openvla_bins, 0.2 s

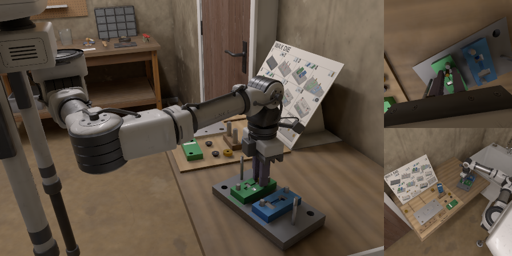R 170 124 783, 5 90 42, 32 39 -86, 20. Base. Camera 519, -5 -90 -43

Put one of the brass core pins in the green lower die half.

127 115 122 128 128 128 45 128 128 128
